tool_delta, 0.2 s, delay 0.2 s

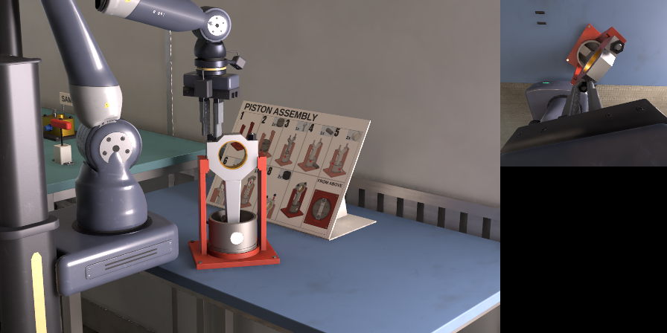R -82 339 1643, 0 100 1, 90 1 -43, 16. Base. Camera 624, 0 25 97, 100 0 0

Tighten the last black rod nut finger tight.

R500500500500500601484 B500500500
